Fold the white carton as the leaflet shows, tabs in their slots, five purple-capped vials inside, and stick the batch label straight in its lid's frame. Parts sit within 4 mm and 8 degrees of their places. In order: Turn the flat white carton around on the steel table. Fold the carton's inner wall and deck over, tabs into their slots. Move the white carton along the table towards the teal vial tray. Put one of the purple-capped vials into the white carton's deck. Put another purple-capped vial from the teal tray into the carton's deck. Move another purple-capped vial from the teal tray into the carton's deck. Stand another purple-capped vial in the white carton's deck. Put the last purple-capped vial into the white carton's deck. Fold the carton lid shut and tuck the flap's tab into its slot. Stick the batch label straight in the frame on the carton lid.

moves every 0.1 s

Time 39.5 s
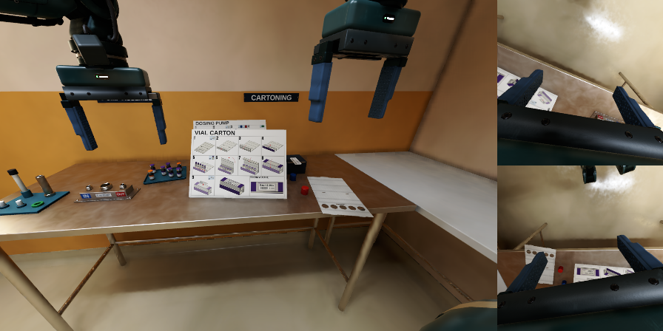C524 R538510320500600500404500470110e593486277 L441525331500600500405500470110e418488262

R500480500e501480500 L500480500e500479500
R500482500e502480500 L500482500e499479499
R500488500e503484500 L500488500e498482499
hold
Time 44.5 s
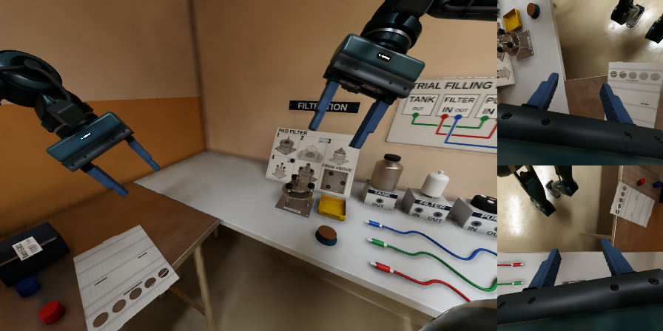C524 R533518319457589483411462527059e603493275 L444546329556582512436552444061e392499252

R489512501473530523466 L502531499495473463500e455543475
R488512501470529522500 L499528500492471464500e461543473
R488511502469526520500 L498525501491470466500e469541473
R489511503466524520500 L496524501489469468500e475539474
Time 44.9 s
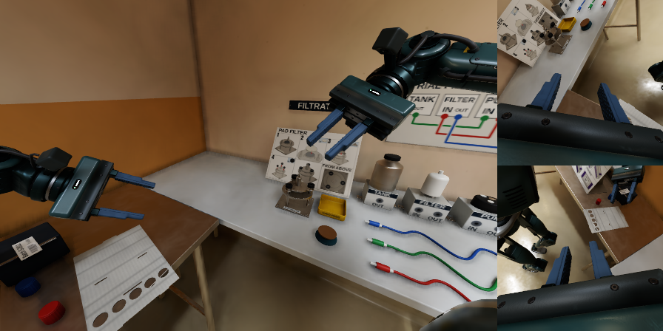C524 R528523320423558475447463576029e614506275 L444557329581547535498562421058e375517241

R489511504464521520500 L494523502487469470500e480535474
R488511506462519520500 L493523502485467471500e485532476
R489511506461515519500 L493523502483467473500e489529479
R489511507460512518500 L491523502482467475500
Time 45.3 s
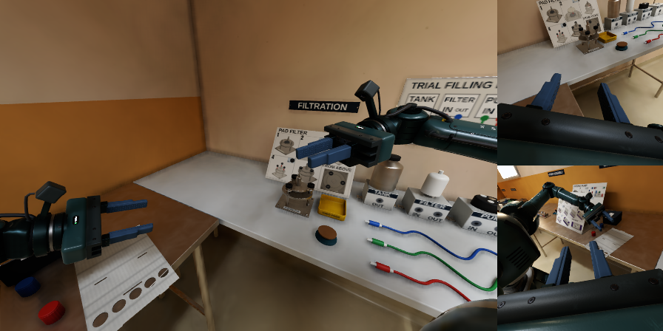C524 R523528322404517476476504597029e622525277 L441567329571527565558530424058e368531231

R489512508459510518500 L490523501480466477500
R489512509461508516500e504564507 L490522500480468480500
R492510508467505514500e500571505 L492519499482473484500
R494509508471503512500e496558502 L493517499484476487500e499509504
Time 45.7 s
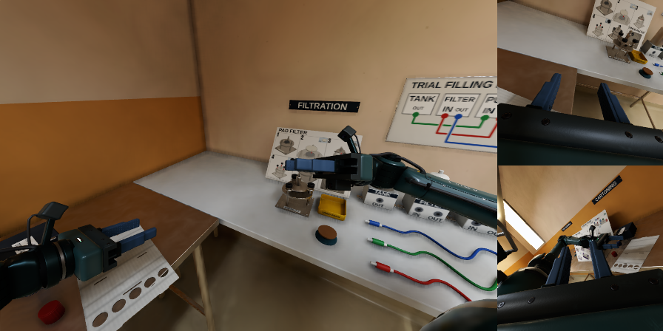C524 R519533326402483487480550584029e624551279 L437576329545532583589491456058e366539227

R492509508470501513500e494543500 L493517498482476488500e501504509
R490512510464500515500 L491523495477472488500
R490515513459498517500 L490526493472468488500
R490516514457496519500 L490527491470467489500
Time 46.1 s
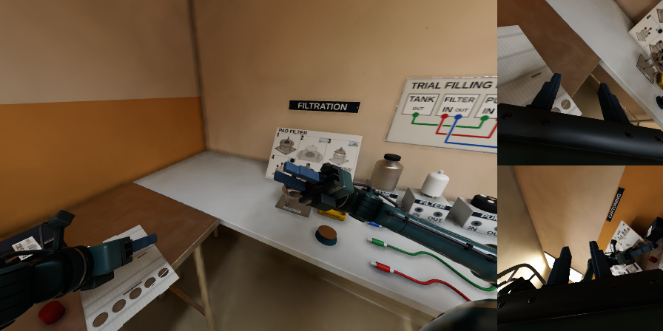C524 R515539330410456503463580546029e621570279 L434586327516557581594466505058e367539235

R489516514458494519500 L491527488468468492500
R488518514458492518500 L491528484465469495500
R488519515458491518500 L493526481465472498500
R488521516458490518500 L494525479465475500500
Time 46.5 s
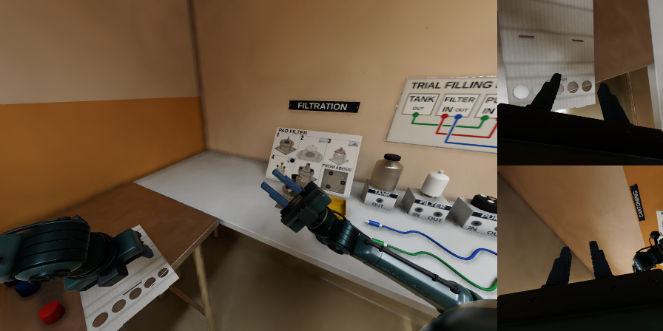C524 R510547337424441527437576487029e611589277 L430598319492589544577478559058e374532251

R487522516459489518500 L496520480469480501500
R486523516460488518500 L498514485477487501500e516494523
R486523515460487518500 L499508490486493501500
R485524515459486518500 L500503496494497501500
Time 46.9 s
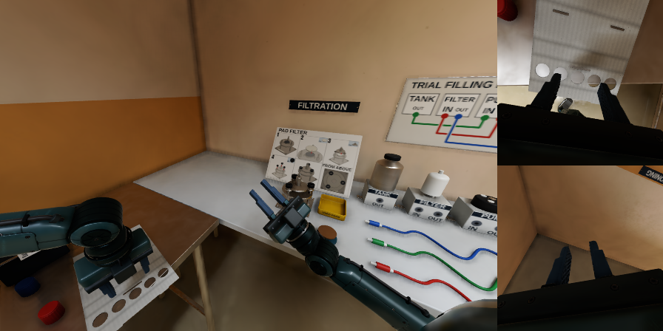C524 R504556343433444549428533439029e599604272 L429603314484598514566500575058e381529261

R485525515460485517500 L500501499
R484527516459485517500
R484528515459484516500
R483529513460483515500
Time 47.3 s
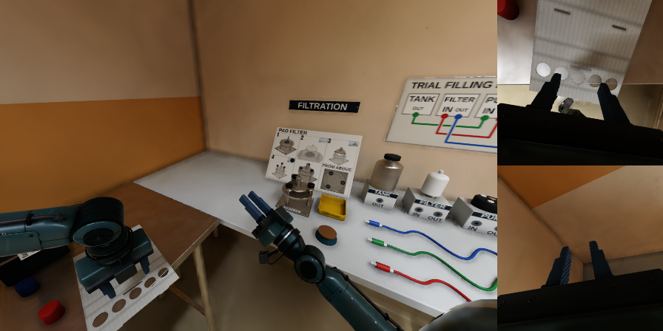C524 R497568350432462563444471422029e584615266 L429603314484598514566500575058e381529262

R482530513459483514500
R482530512459483512500
R482530511459482510500
R483530509461482508500
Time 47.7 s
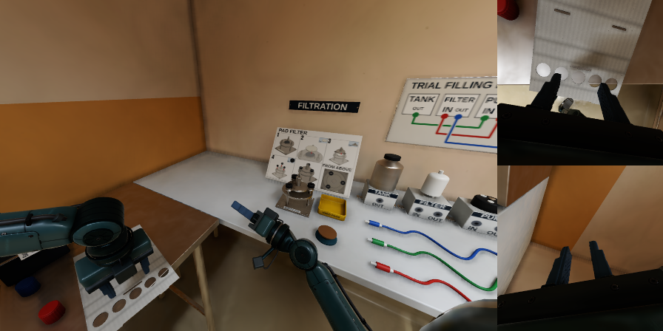C524 R489581355421487559472421446029e565622262 L429603314484598514566500575058e381529262

R486526507466485506500
R490519504476489504500
R494511502486493502500
R498505501494497500500
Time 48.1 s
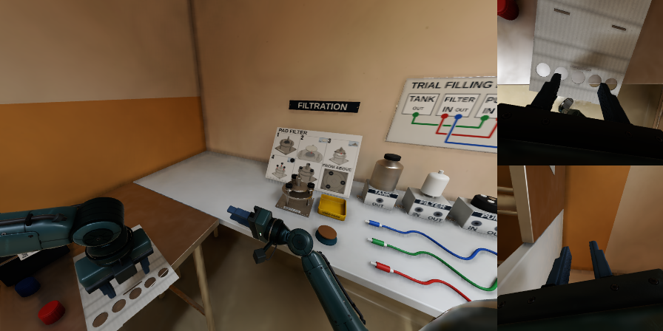C524 R485588356413500549484406470029e563621268 L429603314484598514566500575058e381529262

hold
hold
L499508500
L498516501
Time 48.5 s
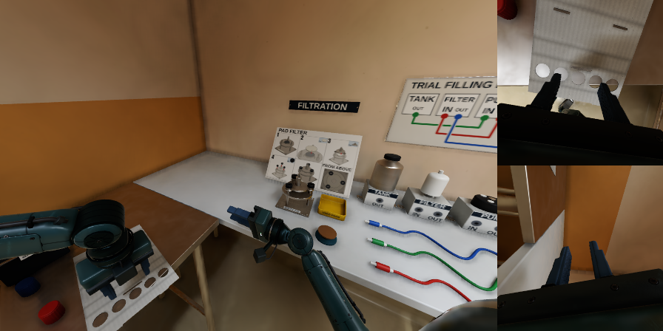C524 R485588356413500549483406470029e563621269 L429605314484598514566500575058e381530262

L498521501
L499522501
L501519500
L501513499499500499500
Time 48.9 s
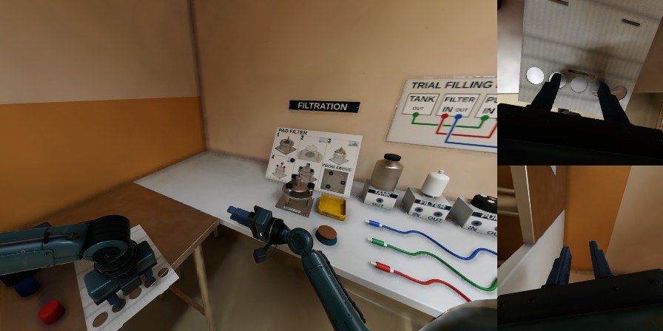C524 R485588356413500549483406470029e563621269 L429614314484598514566500575058e381534263

L502507498498500498500
L503503497497500497500
L504503496495500494500
L505503496493500491500
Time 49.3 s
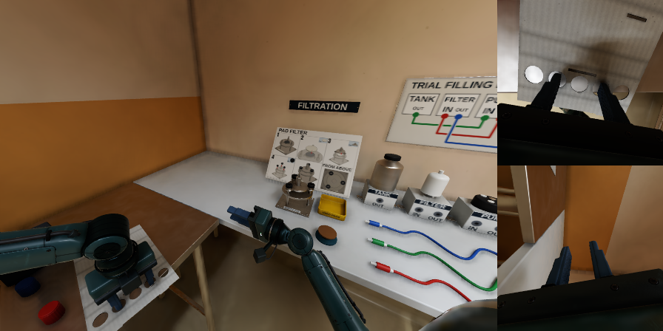C524 R485588356413500549483406470029e563621269 L429614313490599508566500575058e381536263

L504503497492500490500
L502503498493500491500
L501503498496500494500
hold
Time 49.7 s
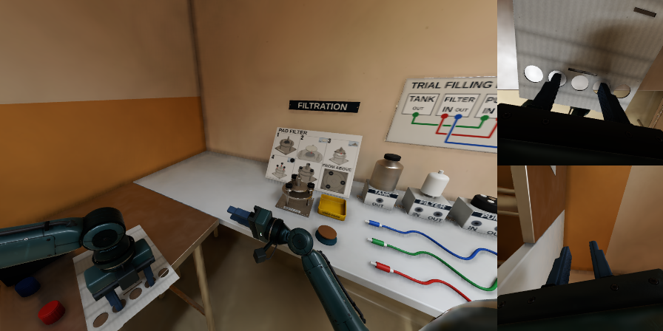C524 R485588356413500549483406470029e563621269 L430615313500600500566500575058e380538262

hold
L501502499
L500501500500500500497
hold
L501501500500499499497
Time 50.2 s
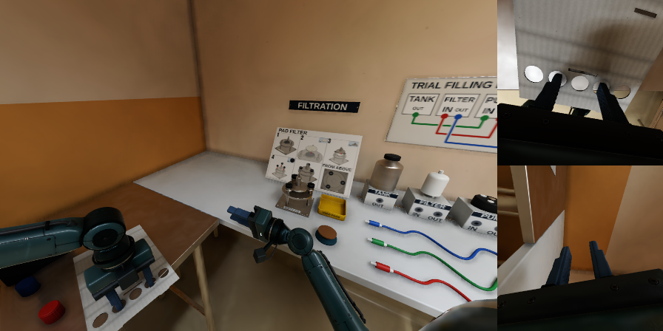C524 R485588356413500549483406470029e563621269 L430615313499600500566500575056e380538262

L500501500
L500501500500500500497
hold
L501501501500500500497
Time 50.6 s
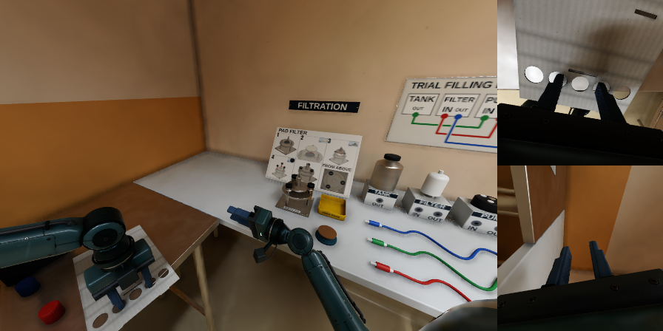C524 R485588356413500549483406470029e563621269 L430615313499600500566501575051e380538262

hold
hold
L500501500500500499497
hold
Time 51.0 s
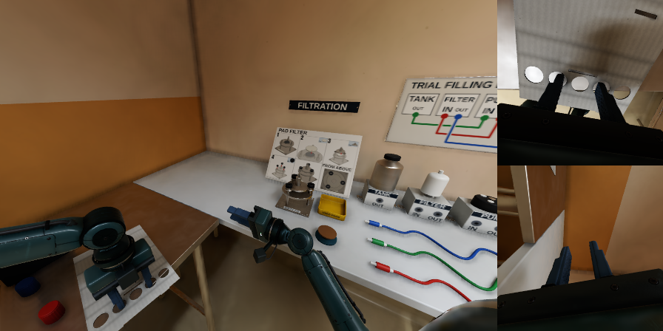C524 R485588356413500549483406470029e563621269 L430615313500600500566500575050e380538262

hold
L501499500
L502497502501498500500
L508495509501492500500
L515494518500485500500e515495519
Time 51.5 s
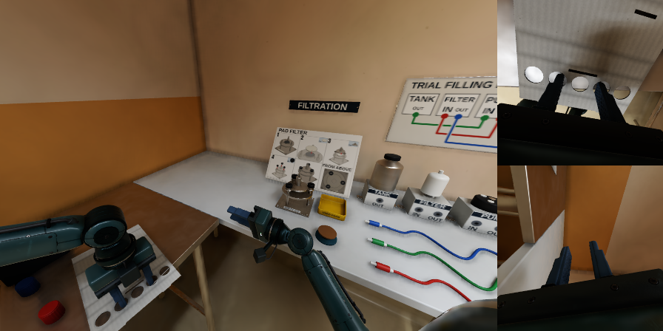C524 R485588356413500549483406470029e563621269 L431614315500600500562500579050e381537263

L522495529500477500500e524494528
L526497537500471500500
L526499540500469500500
L524499542500468500500
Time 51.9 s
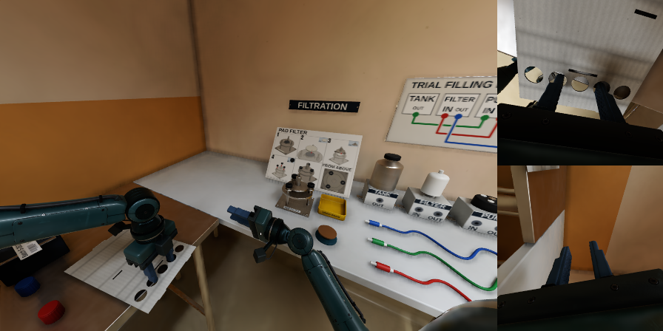C524 R485588356413500549483406470029e563621269 L442612329500600500526500596050e393537276

L521500543500467500500
L517500541501468500500
L512500537501468500500e532503518
L506499533501467500500
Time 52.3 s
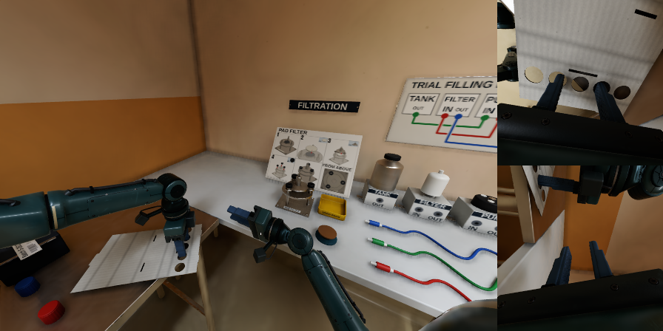C524 R485588356413500549483406470029e563621269 L449612347500600499477501597049e408540287

L499500526501467500500
L492501519500468500500
L487501514500468500500
L484502510501469500500e501499500
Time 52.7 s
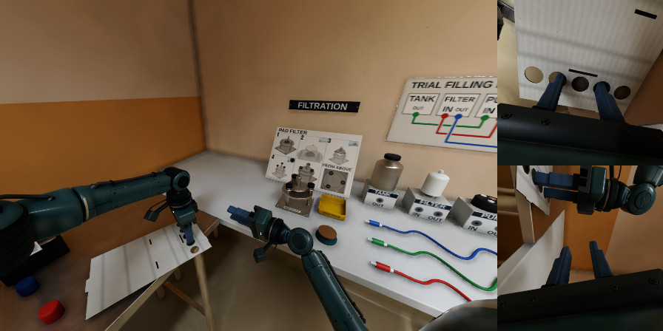C524 R485588356413500549483406470029e563621269 L447612356500600499434500575049e415542290

L484504506501473500500
L486504504501479500500
L492505501500488500500
L496504500500495500500
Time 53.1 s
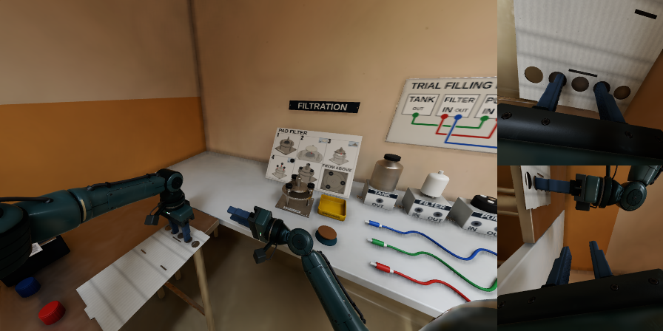C524 R485588356413500549483406470029e563621269 L441615358500600500414500551049e414543290

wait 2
L500500500500500500500
hold
R498501499 L500500500500500500509
R491504498
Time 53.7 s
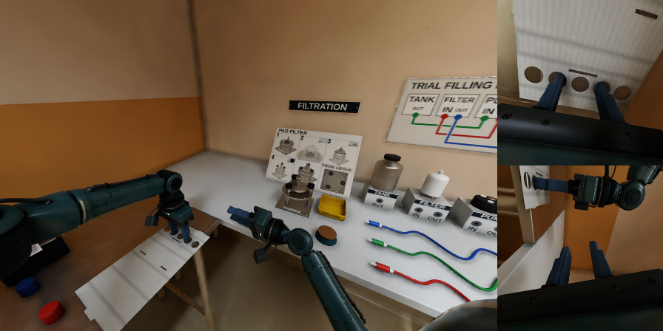C524 R485588356413500549483406470029e563621269 L441615358500600500413500550049e414543290

R482509496 L500499500
R471516493e479504491 L499497500
R463521491 L498493497500500500540
R467519492 L494488490499500500540
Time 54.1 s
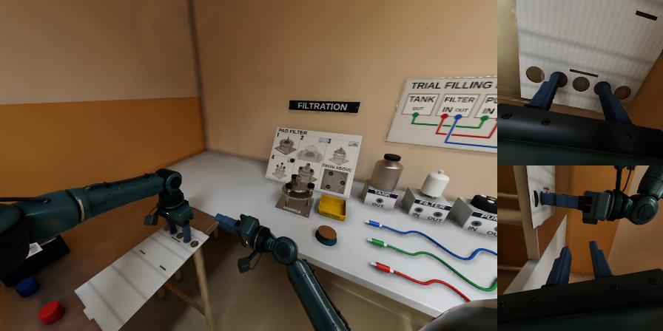C524 R474595353413500549483406470029e555622265 L441614357500600500413500550067e413542289

R477514494 L490484482499500500540
R489507497 L484484471499501500534
L478486463498501501500e462482474
L474492461e464485473
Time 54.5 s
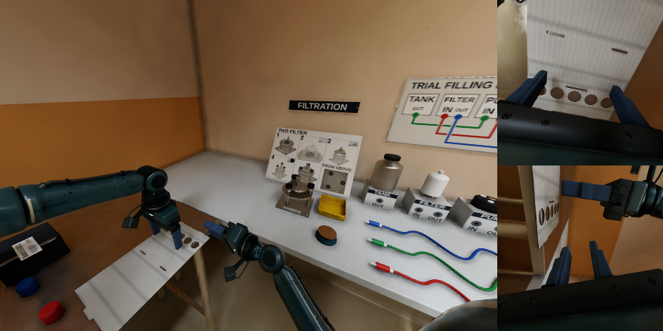C524 R467598352413500549483406470029e552623264 L434607346499600499414500550103e400536282

L476498464e468489473
L481501472499499501500e477496480
L487502482e486499487
L494502491
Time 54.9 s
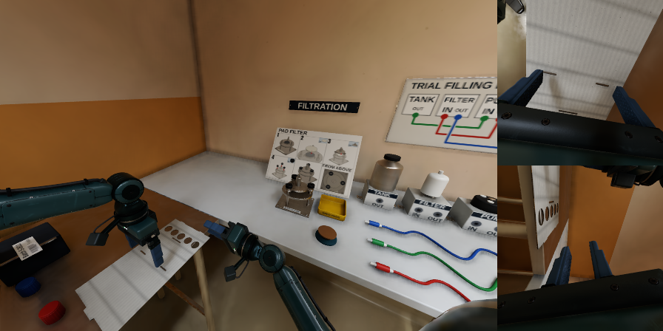C524 R467598352413500549483406470029e552623264 L426607334498600498413500550110e390533273

hold
hold
hold
R500507500 L500504500
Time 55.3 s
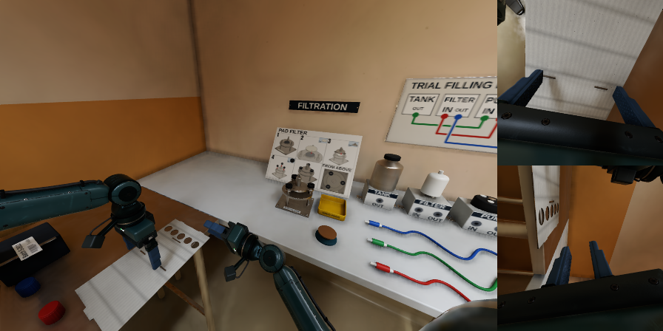C524 R467598352413500549483406470029e551623264 L425607333498600497413500550110e389533272

R500516500 L500509500
R500527500500501500500 L499515501500501500500
R500533500 L499517501500502500500
R497529502500501500500 L500515500
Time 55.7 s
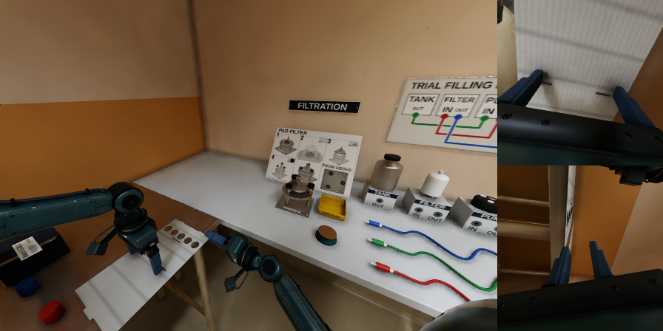C524 R467610352414500550483406470029e555623263 L425613333498600497414500551110e389536273

R493522505 L500512500
R489511506 L500509500
R489503507 L500509500
R491499506
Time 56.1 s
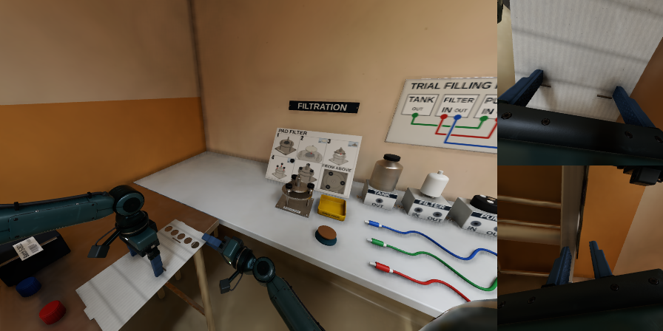C524 R463614355414499551483406470029e552622265 L425615334499600497414500551110e389537274

R495499504
R498499502
R499500501
hold
R499501501499500500470
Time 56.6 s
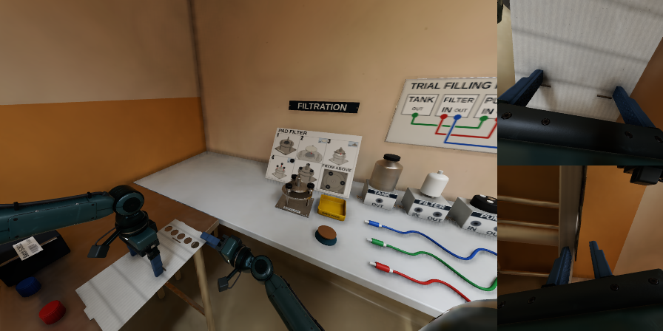C524 R462614355414500551483406470029e551622266 L425615334499600497414500551110e389537274

hold
hold
hold
hold
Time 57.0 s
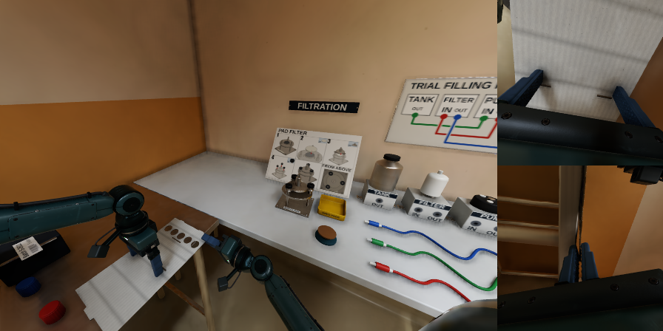C524 R462613355414500550483406471003e551622266 L425615334499600497414500551110e389537274

R500501501
hold
hold
R500499501506500497500
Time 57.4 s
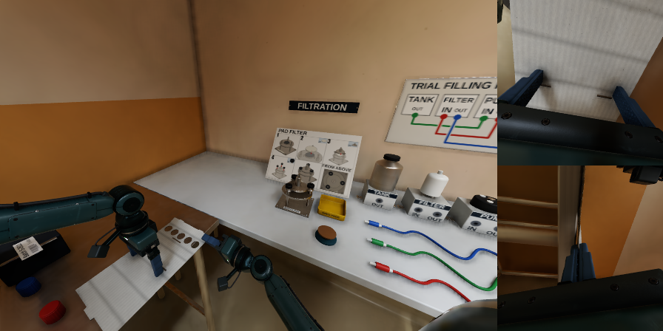C524 R462613355414500551483406470001e551622266 L425615334499600497414500551110e389537274

R500495500512500493500
R499490499520500488500
R498487498527500485500e507499505
R498487496531500482500e509499506
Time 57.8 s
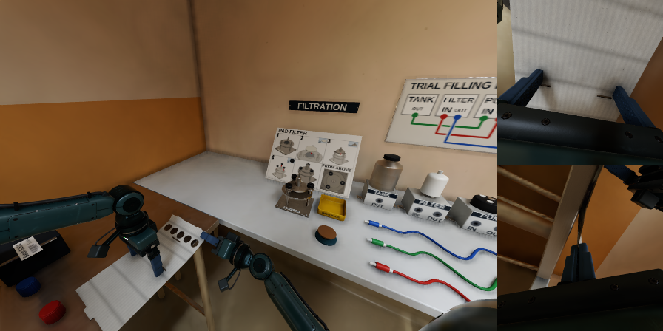C524 R462609354414500550466425443001e553622268 L425615334499600497414500551110e389537274

R497486495533500481500
R496488494534500481500
R496488493534500481500
R495488492534500481500
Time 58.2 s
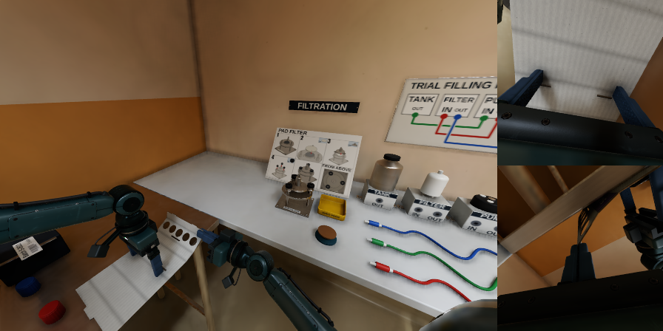C524 R460603352414501551451475417001e558621272 L425614334499600497414500552110e389537274

R494490491534500482500
R494491490534500482500
R494492490534500482500
R493493490534499481500
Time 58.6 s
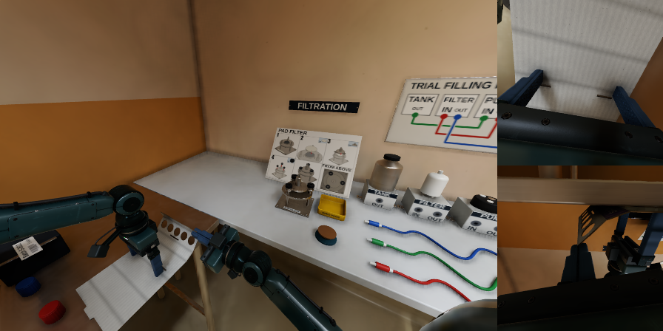C524 R458600347414501551452533419001e561620274 L425614334499600498414500552110e389537274

R493494489534499482500
R493497489533499482500 L499509500
R493497489533499482500
R494498490534499481500
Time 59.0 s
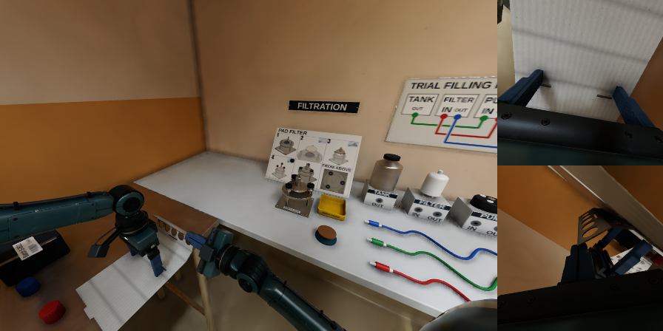C524 R455598343414501552469579447001e563619277 L425614334499600498414500552110e389537274

R494500490534499481500
R494501490533499482500
R494502489534499482500
R493503489533499481500e504497505
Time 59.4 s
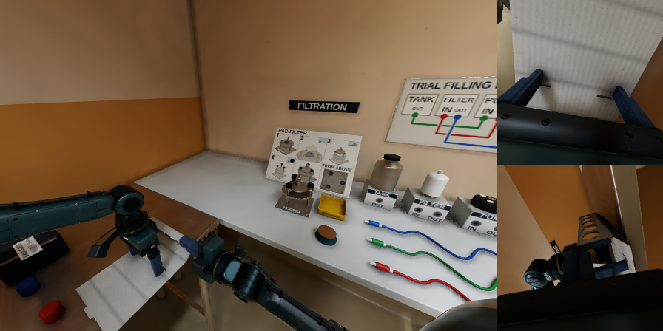C524 R452598338415500552497600494001e564618279 L425615334499600498414500552110e389537274

R493504488534499480500e504497505
R493506488533499481500e504497506
R493507488533499481500e504497506
R494509489533499481500e504497506
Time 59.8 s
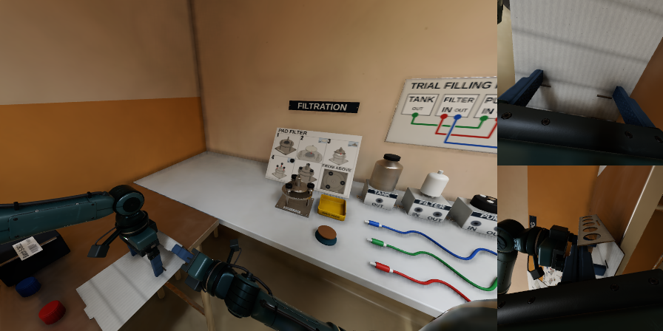C524 R449600333415500552526587542001e564617280 L425615334499600498415500552110e389537274

R494511490534499480500e504497506
R495512492533499480500e504497506
R496513493533499481500
R497514494532499481500
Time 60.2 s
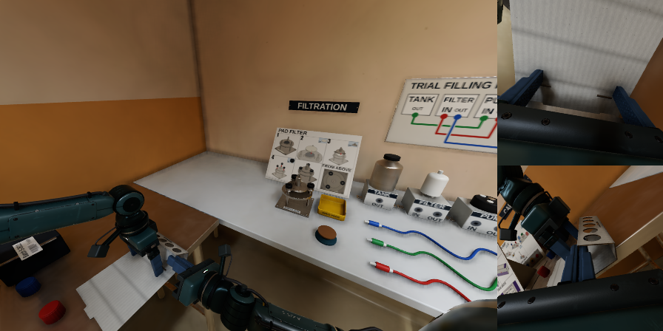C524 R447605329414500552546546576001e565616282 L425615334499600498415500552110e389537274

R497513495530499482500
R498512496525499485500
R498510497519499489500
R499507498511499493500
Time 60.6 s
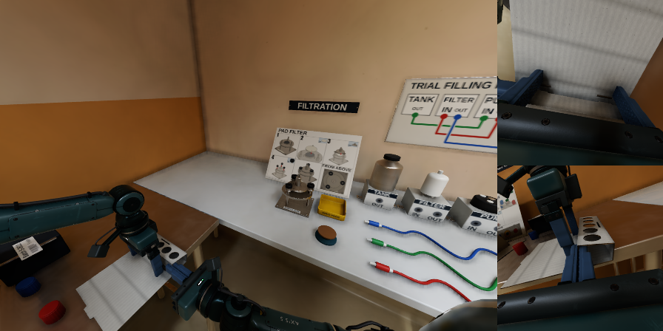C524 R446609328414500552551507585001e566615284 L425615334499600498415500552110e389537274

R499505499506499497500
R500503499502499499500
R500501500
hold
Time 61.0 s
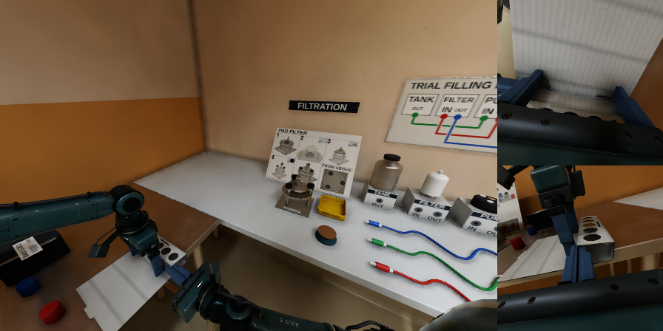C524 R446610328414500551551503586001e566615284 L425615334499600498415500552110e389537274

hold
R500502500
R500504500500499500500
R499504499
R499504499500499500500
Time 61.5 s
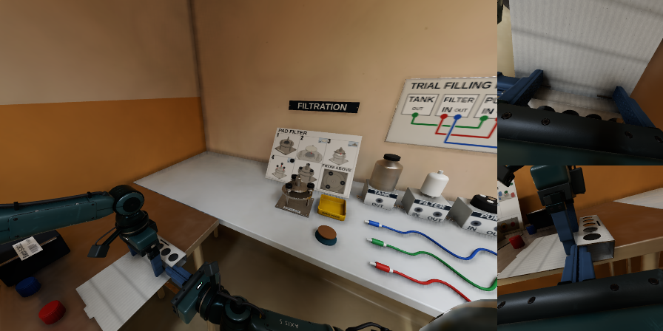C524 R445611327414500551551502586001e565615283 L425615334499600498414500552110e389537274

R499503498
R499502498501500499500
R498502497
R498503497500499500500
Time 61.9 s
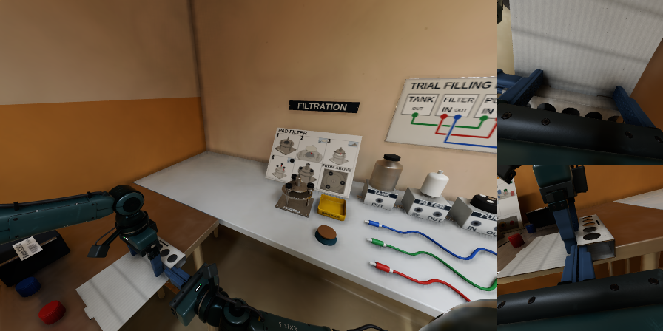C524 R445611327414500552552500586001e565616283 L425615334499600498414500552110e389537274

R499503498500499500500
hold
R499503499
R500504500
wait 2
R500502500
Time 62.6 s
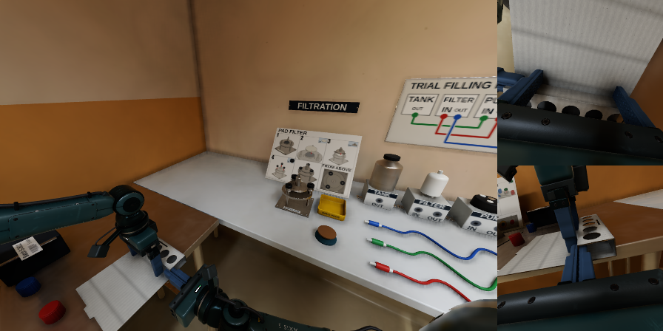C524 R445612326414500552552500586001e565616282 L425615334499600498414500552110e389537274

R500501500500499500513
hold
R500500501
hold
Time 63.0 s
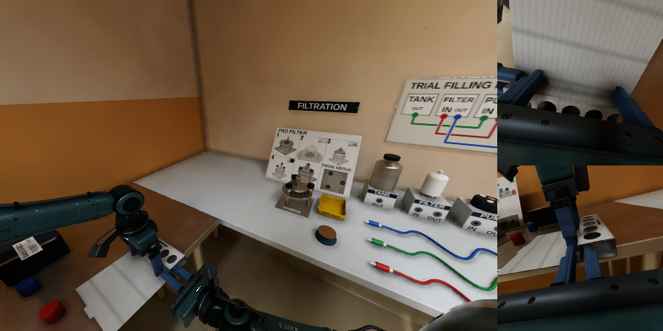C524 R445612326414500551551500586014e565616283 L425615334499600498414500552110e389537274

R500500501
R503501499
R508501497
R517501497
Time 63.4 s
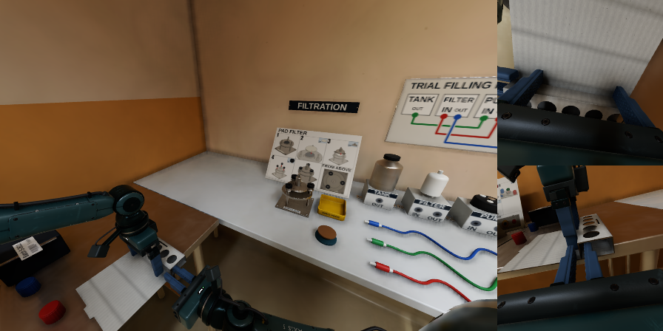C524 R448611325414500551551500586014e567616282 L425615334499600498414500552110e389537274

R525501498500501500500 L499508499
R532501502 L499503499
R535501507 L498497498
R530500508 L498485497500500501500e498489496
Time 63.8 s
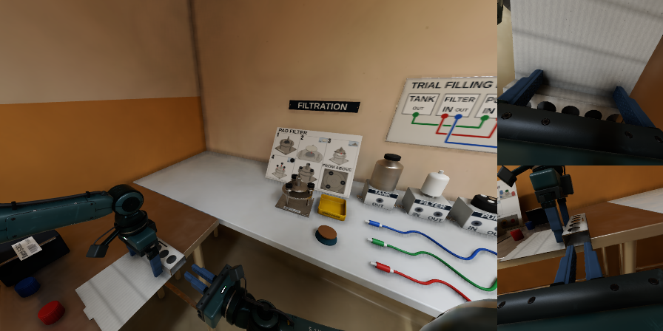C524 R462612326414500551551500586014e579613278 L425613333498600497414500551110e389537273

R520500505 L499473497500503501464e498482494
R510500503 L499472498500511502500
L501478501500519504500
L502485504499530507500
